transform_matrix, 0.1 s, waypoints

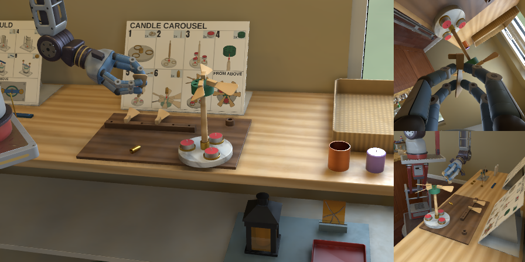R 577 120 225, 59 -71 -37, 78 39 48, 9, tips 18 -11 147, 18 14 147, -18 9 147, -18 -8 146. Base. Camera 59 -1078 731, 44 77 -45, 85 -52 -7
matrix: 0.196 0.783 0.590 0.577 0.578 0.394 -0.715 0.120 -0.793 0.481 -0.375 0.225; gripper: 0.009; thumb: 0.018 -0.011 0.147; index: 0.018 0.014 0.147; middle: -0.018 0.009 0.147; ring: -0.018 -0.008 0.146
base: 0.000 0.000 0.000

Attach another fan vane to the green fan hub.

matrix: 0.676 0.607 0.417 0.593 0.431 0.132 -0.892 0.093 -0.597 0.783 -0.172 0.247; gripper: 0.000; thumb: 0.018 -0.004 0.144; index: 0.018 0.002 0.143; middle: -0.018 0.001 0.143; ring: -0.018 -0.001 0.143
